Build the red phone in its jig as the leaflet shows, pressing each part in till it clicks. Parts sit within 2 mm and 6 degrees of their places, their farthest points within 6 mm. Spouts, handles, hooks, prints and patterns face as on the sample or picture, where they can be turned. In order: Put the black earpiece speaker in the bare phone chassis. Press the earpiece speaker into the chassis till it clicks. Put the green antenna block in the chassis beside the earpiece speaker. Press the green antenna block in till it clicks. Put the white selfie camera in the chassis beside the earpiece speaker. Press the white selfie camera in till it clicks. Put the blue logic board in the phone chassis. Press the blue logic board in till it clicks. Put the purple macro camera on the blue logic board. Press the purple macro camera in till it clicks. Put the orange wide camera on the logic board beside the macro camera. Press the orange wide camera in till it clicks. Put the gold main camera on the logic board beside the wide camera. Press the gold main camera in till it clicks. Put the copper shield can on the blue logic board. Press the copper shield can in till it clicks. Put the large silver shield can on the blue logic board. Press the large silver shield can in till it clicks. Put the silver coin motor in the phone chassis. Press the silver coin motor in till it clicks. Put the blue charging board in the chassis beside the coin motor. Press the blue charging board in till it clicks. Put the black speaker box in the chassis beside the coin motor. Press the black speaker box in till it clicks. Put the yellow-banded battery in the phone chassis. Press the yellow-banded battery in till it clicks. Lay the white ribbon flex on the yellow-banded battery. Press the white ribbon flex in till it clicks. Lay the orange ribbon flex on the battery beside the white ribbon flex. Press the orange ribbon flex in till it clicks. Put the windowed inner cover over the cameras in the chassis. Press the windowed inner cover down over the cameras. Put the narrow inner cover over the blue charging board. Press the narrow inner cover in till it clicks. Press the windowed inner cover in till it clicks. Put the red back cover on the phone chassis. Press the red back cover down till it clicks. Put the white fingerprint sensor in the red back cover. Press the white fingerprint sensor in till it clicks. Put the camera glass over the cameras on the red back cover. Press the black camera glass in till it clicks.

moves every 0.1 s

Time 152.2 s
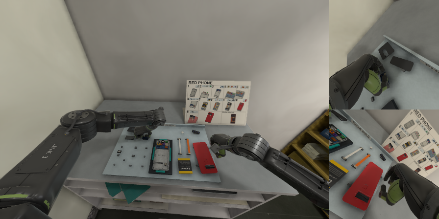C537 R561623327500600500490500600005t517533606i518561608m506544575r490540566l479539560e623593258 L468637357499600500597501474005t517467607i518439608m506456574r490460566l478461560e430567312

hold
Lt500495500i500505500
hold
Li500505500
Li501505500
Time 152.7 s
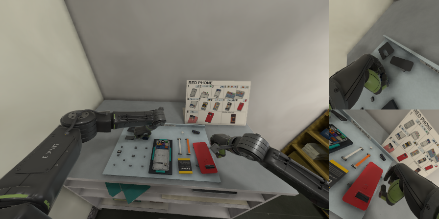C537 R561623327500600500490500600005t517533606i518561608m506544575r490540566l479539560e623593258 L468637357499600500597501474000t517463607i518443608m506456574r490460566l478461560e430567312

Lt500503499i500501499
Lt501501498i501503498m500500498r500500499l501500498
Li500501498m500500497r500500497
Lt500498499i500503499m500500497l501500497
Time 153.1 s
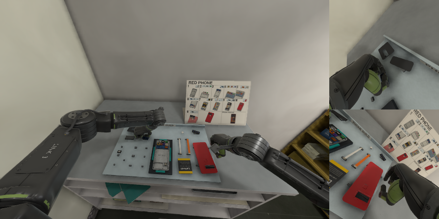C537 R561623327500600500490500600005t517533606i518561608m506544575r490540566l479539560e623593258 L468637357499600500597501474000t518465606i519445607m506456572r490460565l479461558e430567312

Lm500500497r500500497
Lm500500497l500499498
Lr500499498
Ll500499499
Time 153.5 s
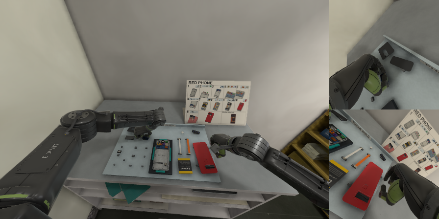C537 R561623327500600500490500600005t517533606i518561608m506544575r490540566l479539560e623593258 L468637357499600500597501474000t517465606i519445608m506456569r490459562l479460556e430567312

L499498499
L499496499
L499493499
L500491498500501500500
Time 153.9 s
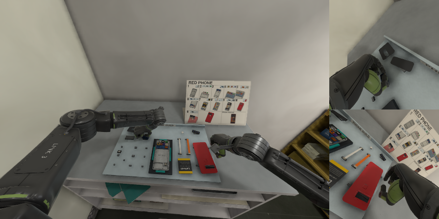C537 R561623327500600500490500600005t517533606i518561608m506544575r490540566l479539560e623593258 L468636357499600500597501474000t517465606i519445608m506456569r490459561l479460555e430566312

L502491494500505500500
L505491489500511500500
L509491481500515500500
L514492473500518500500e493491499
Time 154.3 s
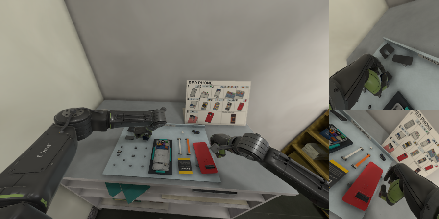C537 R561623327500600500490500600005t517533606i518561608m506544575r490540566l479539560e623593257 L471632352499600500592501460000t517465606i519445608m506456569r490459561l479460555e427564312

L518494465500519500500e497491500
L522495460500519500500
L523497457500519500500
L524498457500519500500e513488504
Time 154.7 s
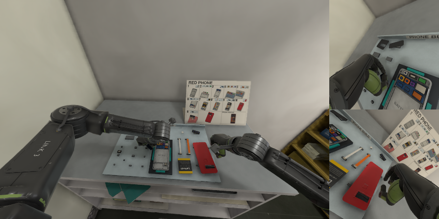C537 R561623327500600500490500600005t517533606i518561608m506544575r490540566l479539560e623593258 L480630336499600501577501436000t517465606i519445608m506456569r490459561l479460555e427562312

Re500500500 L524499456499519500500e518487504
L523499457499518500500e517495504
L520501461500518500500e518500503
L517504466500519500500
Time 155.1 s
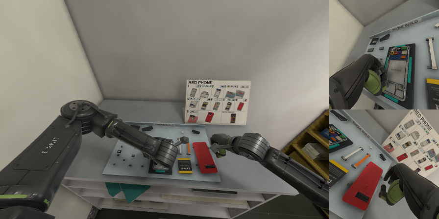C537 R561623327500600500490500600005t517533606i518561608m506544575r490540566l479539560e623593258 L491630319499600501556501417000t517465606i519445608m506456569r490459561l479460555e435558314

L514502474499519500500
L510503481499519500500
L505502489500519500500
L501502495500520500500
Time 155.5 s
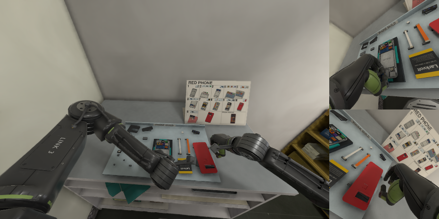C537 R561623327500600500490500600005t517533606i518561608m506544575r490540566l479539560e623593258 L496632310499600500529501404000t517465606i519445608m506456569r490459561l479460555e438559315

L499500499499525500500
L499499501499531500500
L499499501500536500500
L499499501500540499500
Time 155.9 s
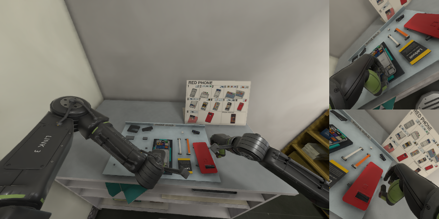C537 R561623327500600500490500600005t517533606i518561608m506544575r490540566l479539560e623593258 L496632310499600500485500401000t517465606i519445608m506456569r490459561l479460555e427554313

L499499501500542499500e463481486
L500499501500542500500
L500499500500541500500
L500498500499541500500e477485488
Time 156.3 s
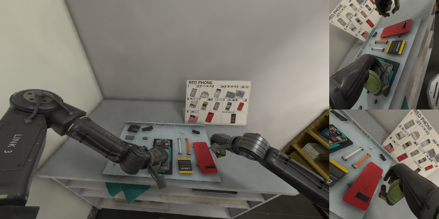C537 R561622327500600500490500600005t517533606i518561608m506544575r490540566l479539560e623593258 L496632311499600500430499429000t517465606i519445608m506456569r490459561l479460555e414545307

L500499500499542500500e486487491
L501499500499541499500e505475497
L501499500500532499500
L502497501501523499500
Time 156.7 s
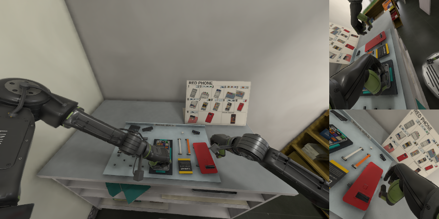C537 R561623327500600500490500600005t517533606i518561608m506544575r490540566l479539560e623593258 L497633311499600500402499478000t517465606i519445608m506456569r490459561l479460555e415535305

L501498499500516500500
L500498499500508500500e519484500
Le500501500
Le490510500
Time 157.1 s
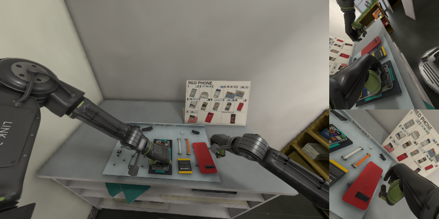C537 R561623327500600500490500600005t517533606i518561608m506544575r490540566l479539560e623593258 L496632311499600500400499493000t517465606i519445608m506456569r490459561l479460555e422527305

Le485515500
Le480522500
Le476528499
Le474532497
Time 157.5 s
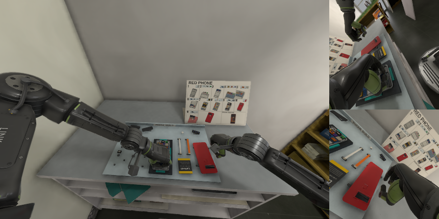C537 R561623327500600500490500600005t517533606i518561608m506544575r490540566l479539560e623593258 L497632311499600500400499493000t517465606i519445608m506456569r490459561l479460555e414536305

Le477533496
Le479534495
Le483532495
L499500499500501500500e485532494
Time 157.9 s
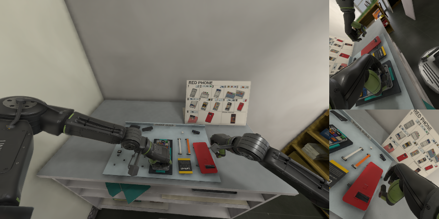C537 R561623327500600500490500600005t517533606i518561608m506544575r490540566l479539560e623593258 L497632311499600500400499493000t517465606i519445608m506456569r490459561l479460555e405550303

L499500500500503500500e492523496
L499500499500505500500
L500498499500505499500
L500499499
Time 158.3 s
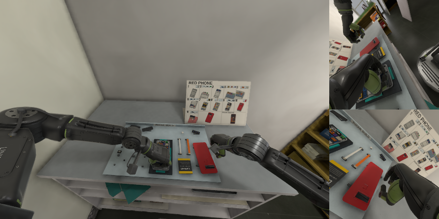C537 R561623327500600500490500600005t517533606i518561608m506544575r490540566l479539560e623593258 L497633311500600500400500499000t517465606i519445608m506456569r490459561l479460555e403556301

hold
hold
hold
L500501498500502500500
L500503497500504500500
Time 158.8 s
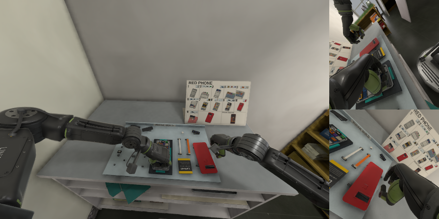C537 R561623327500600500490500600005t517533606i518561608m506544575r490540566l479539560e623593258 L497633311500600500400500500000t517465606i519445608m506456569r490459561l479460555e403556302

L500504498
L500504499
L500503499
hold
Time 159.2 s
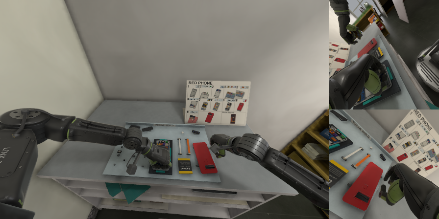C537 R561623327500600500490500600005t517533606i518561608m506544575r490540566l479539560e623593258 L497635310500600500400500503000t517465606i519445608m506456569r490459561l479460555e404558302

L499500499
Lt501498500
Lt500499500i500501500
Lt500501500i500499500
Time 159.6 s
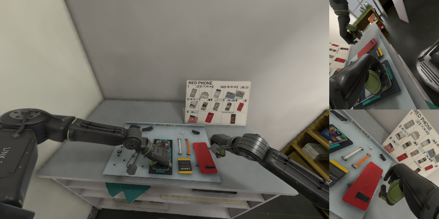C537 R561623327500600500490500600005t517533606i518561608m506544575r490540566l479539560e623593258 L497635310500600500400500503000t517465606i519445608m506456569r490459561l479460555e404558302

L498500499t500504500i500497500
Li500496500
L499498499t500501500i499496500
L500496500i499497500
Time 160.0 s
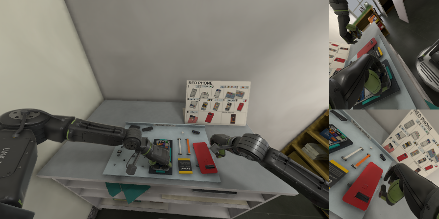C537 R561623327500600500490500600005t517533606i518561608m506544575r490540566l479539560e623593258 L497635310500600500400500503005t517468606i519442608m506456569r490459561l479460555e404558302

L498494501i499497500m500500501r500500501l500500501
L495494503m500500502r500500502l500500502
L491495505i500499500m500501503l500501503
L489497507m500501503r500500502
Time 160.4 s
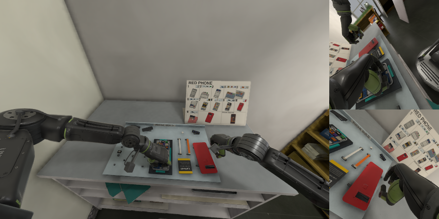C537 R561623327500600500490500600005t517533606i518561608m506544575r490540566l479539560e623593258 L495633312500600500400500503005t517467606i518439608m506457570r490459563l478460557e402557300

L492498505m500500502r500500502
Lm500500502l500500501
Lr500500502
Lm500499502r500501501
Lr500501501
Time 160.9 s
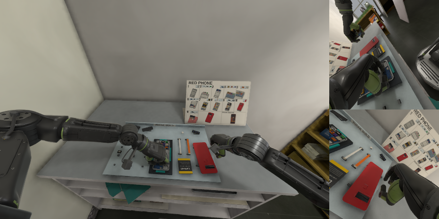C537 R561623327500600500490500600005t517533606i518561608m506544575r490540566l479539560e623593258 L493633313500600500400500503004t517467606i518439608m506457573r490459566l478461559e400557299

Ll501500501
L499500499500496500500t500495500i500505500
L499500499500489500500
L499500500500484500500i500505500
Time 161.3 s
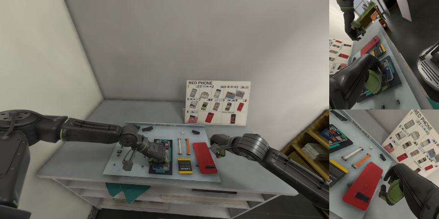C537 R561623327500600500490500600005t517533606i518561608m506544575r490540566l479539560e623593258 L493633313500600500400500495000t517464606i518442608m506456574r490460566l479461560e400556299

L500501500500483500500i500505500e498500499
L500501499500483500500i501505500
L500501499500483500500t500499500
L499500499500482500500t500498500i500503499
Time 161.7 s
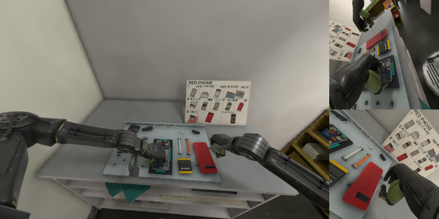C537 R561623327500600500490500600005t517533606i518561608m506544575r490540566l479539560e623593258 L493633313500600500405500470000t517462606i519448608m506456574r490460566l479461560e399558298

L499500500500482500500t500496500
L500501500500482500500t500496500
L500501499500483500500t501500500
L500501499501483500500t501499499i501503499m500500498r500500498l500500498
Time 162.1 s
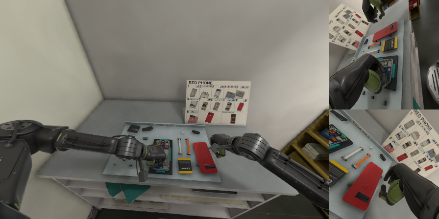C537 R561623327500600500490500600005t517533606i518561608m506544575r490540566l479539560e623593258 L493634313500600499416499446000t517460607i519448608m506456574r490460566l479461560e398565297

L500501499501483500500i501504498m500500497r500500497l500500497
L500500499500486500500m500500497r500500497
L500500499m500500497r500500497l500500498
L499502500i500502499m500500497r500499498l500499498
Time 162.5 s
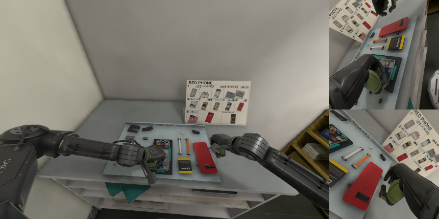C537 R561623327500600500490500600005t517533606i518561608m506544575r490540566l479539560e623593258 L493634313500600500427500431000t518461606i520449607m506456571r490460563l479461557e399570297

L499503500
L499503499500498500500t500495498i500504498
L499503499500495500500t501489494i502509495m500500499r500499499l500500499e503501502
L499503499500493500500t502484490i503513491m500500497r500499498l500500498e503503502
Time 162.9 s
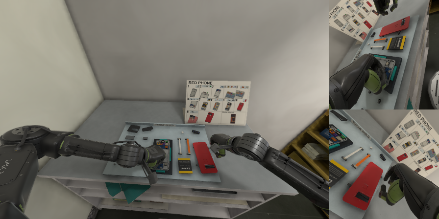C537 R561623327500600500490500600005t517533606i518561608m506544575r490540566l479539560e623593258 L493635314500600500430500429000t517460606i519450607m507456569r490459561l479460555e400570298

L499502499500493501500t502485491r500500497
L498502499500495501500m500500497r499500497l500499498
Lm500500497l500499498
L499503499500499500500r500499498l500499498
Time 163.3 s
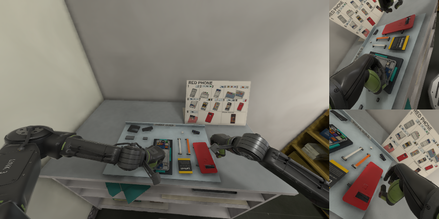C537 R561623327500600500490500600005t517533606i518561608m506544575r490540566l479539560e623593258 L493635314500600500435500424000t517460606i520450607m507456565r490459558l478459553e401571298

Lm500499498r500499498
L498505499
L498509499t502487493i502511493m500499498r500499498l500499498
L498512499m500499498
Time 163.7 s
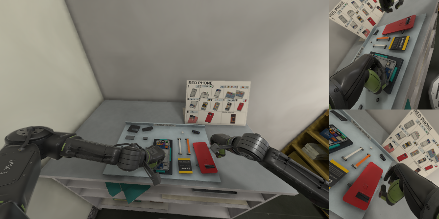C537 R561623328500600500490500600005t517533606i518561608m506544575r490540566l479539560e623593258 L493635314501600501435501424000t518460605i520450606m507455563r490458556l478458551e401572298

L498516499t502485492i502513492r500499499
L498518499i502513492m499500500
L498519498498500502500m500500501l501500501
L498519498
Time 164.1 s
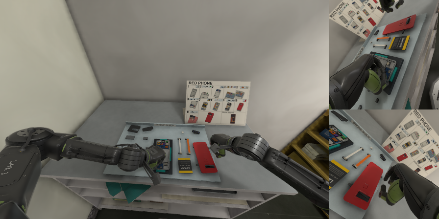C537 R561623328500600500490500600005t517533606i518561608m506544575r490540566l479539560e623593259 L494635315501600502436502424000t518461604i520450605m506454562r490457555l478458550e401573299

hold
hold
L498510498i502512494
L498502498t502485494m500501500l500501500
L499499498t501491496i501506497m500501503r500501502l500501502
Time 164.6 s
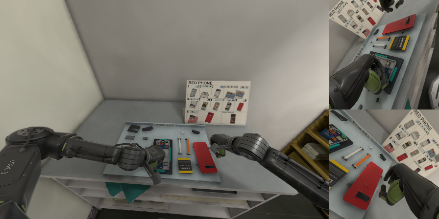C537 R561623327500600500490500600005t517533606i518561608m506544575r490540566l479539560e623593258 L493635314500600500436500423000t518460605i520450606m507454562r490457555l478458551e401572298

L499498499t500502500i499495500m500502507r500501504l501502505
L499495499t500510501i498486501r500502509l501502505
L498491499500501500500t500511501i498486501m500501508r500501505l501502506
L494490501500505500500l500501504
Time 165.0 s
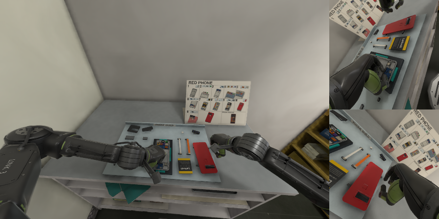C537 R561623327500600500490500600005t517533606i518561608m506544575r490540566l479539560e623593258 L493633314500600500435499424005t517467606i518439607m507457570r490459563l479460556e401571298

L489492504500509500500m499500505r500500502l500501503
L481494507500513500500l500500502e479481486
L473495509500516500500e473477480
L466495512500517500500r500500502e473476476
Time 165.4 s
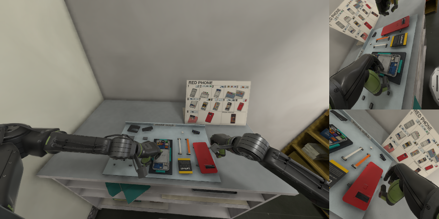C537 R561623327500600500490500600005t517533606i518561608m506544575r490540566l479539560e623593258 L485631316499600500422499437010t517470606i517435608m506457574r490459564l479461559e392563292

L462496515500517500500
L461498516500517500500r500501501
L461499515500516500500
L461499515500516500500
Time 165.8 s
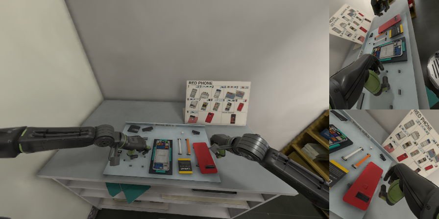C537 R561623327500600500490500600005t517533606i518561608m506544575r490540566l479539560e623593258 L468630323499600500410499457010t517471606i517435608m506457574r490460566l479461560e383556281

L461499515500517500500t500502500i500499500
L461500515500518499500
L462501514500518499500
L465501513500518500500
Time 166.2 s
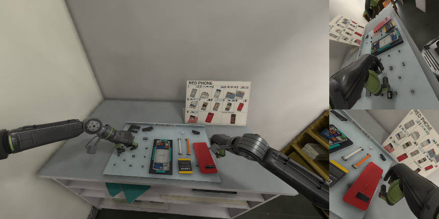C537 R561623327500600500490500600005t517533606i518561608m506544575r490540566l479539560e623593258 L451631330500600500402500481012t517472606i518434608m506457575r490460566l479461560e380558275

L469502512500517500500
L476503509501516500500
L483504506501514501500
L491503503500511501500
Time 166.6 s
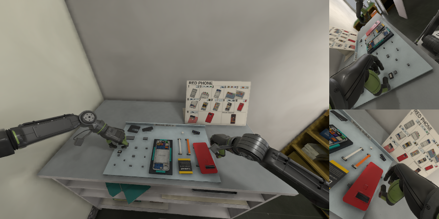C537 R561623327500600500490500600005t517533606i518561608m506544575r490540566l479539560e624593258 L440633334500600500400500504012t517472606i518434608m506457575r490460566l479461560e381560277

L496502501500507500500
L499500500500503500500
hold
hold
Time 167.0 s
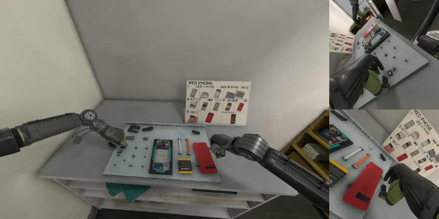C537 R561623327500600500490500600005t517533606i518561608m506544575r490540566l479539560e623593258 L439633334500600500401500511012t517472606i518434608m506457575r490460566l479461560e382561278

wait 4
L501499499
hold
L501499499
hold
hold
L501503496
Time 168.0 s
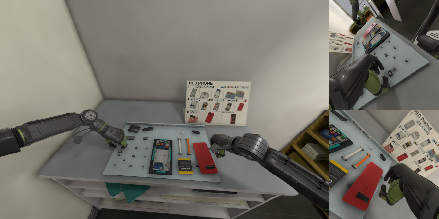C537 R561623327500600500490500600005t517533606i518561608m506544575r490540566l479539560e623593258 L439634334500600500401500511012t517472606i518434608m506457575r490460566l479461560e382561279

L502507494500499500500
L501508494500498501500e499498499
L501508495501497501500
L501506496
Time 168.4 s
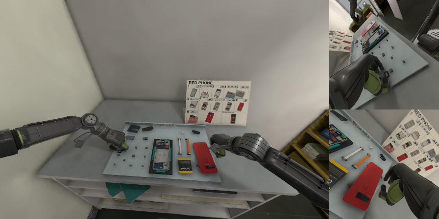C537 R561623327500600500490500600005t517533606i518561608m506544575r490540566l479539560e623593258 L440637332499600500400499508012t517472606i518434608m506457575r490460566l479461560e381560278

L500506498
L500504499
L500502499
hold
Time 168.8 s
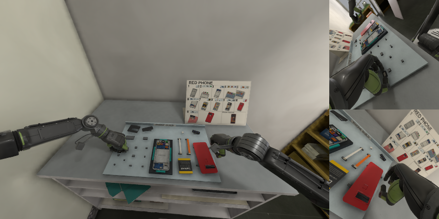C537 R561623327500600500490500600005t517533606i518561608m506544575r490540566l479539560e623593258 L440639332499600500400499508012t517472606i518434608m506457575r490460566l479461560e381561278

hold
Lt500495500i500505500
hold
hold
Lt500498500i501505500
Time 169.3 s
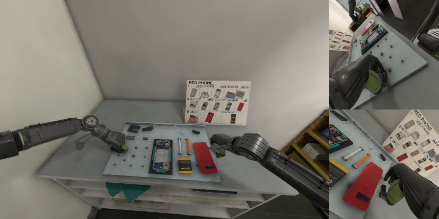C537 R561623327500600500490500600005t517533606i518561608m506544575r490540566l479539560e623593258 L440639332499600500400499508007t517469607i518437608m506457574r490460566l479461560e381561278

Lt500502499i500502499m500500499
Lt500501499m500500497r500500498l500500498
Lt500498498i500503498r500500497
Lt500497499m500500497l501500497
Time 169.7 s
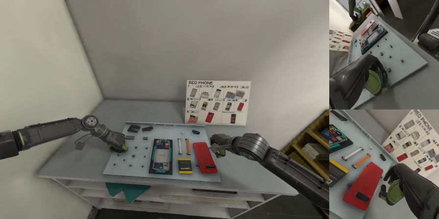C537 R561623327500600500490500600005t517533606i518561608m506544575r490540566l479539560e623593258 L440639332499600500400499508007t517470606i518439608m506457572r490460564l478461558e381561278

Lm500500497r500500497
L501499499r500499498l500499498
Lm500499498
Lr500499499l500499499
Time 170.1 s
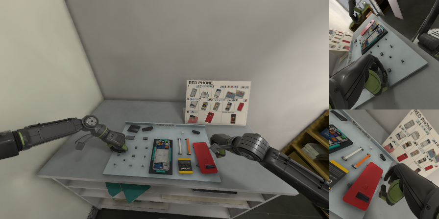C537 R561623327500600500490500600005t517533606i518561608m506544575r490540566l479539560e623593258 L440639332499600500400499508007t518469606i518438608m506456569r490459561l478460556e381561278

L500498500
L500496500
L500493499
L501491498
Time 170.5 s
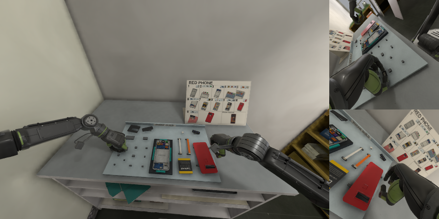C537 R561623327500600500490500600005t517533606i518561608m506544575r490540566l479539560e623593258 L440637332499600500400499508007t518469606i518438608m506456568r490459561l479460555e381561277

L505490498
L511489496
L520489492
L529489488499499500500
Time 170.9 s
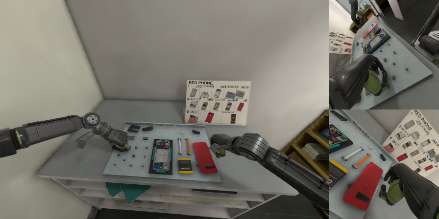C537 R561623327500600500490500600005t517533606i518561608m506544575r490540566l479539560e624593258 L446633330499600500400499507007t518469606i518438608m506456568r490459561l479460555e381560278

L538491485
L544493483e509493514
L547495482500499499500e513492518
L547495482
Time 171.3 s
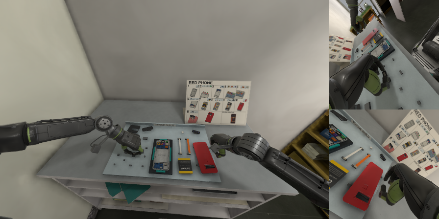C537 R561623327500600500490500600005t517533606i518561608m506544575r490540566l479539560e623593258 L465630323500600499400500506007t518469606i518438608m506456568r490459561l479460555e385557284

L547497481500499500500
L547498481
L547499482
L546500482e532492527
